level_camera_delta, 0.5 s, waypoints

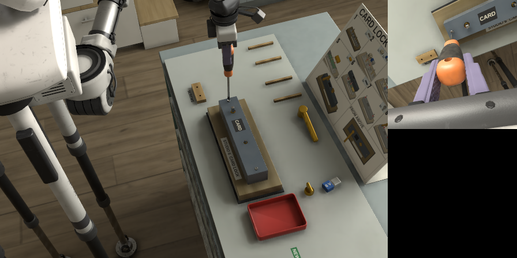R 1 887 981, -1 100 0, 6 1 -100, 31. Base. Camera 2013, -7 77 64, 100 10 0

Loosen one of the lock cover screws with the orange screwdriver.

R500507501500419500492 B500500500
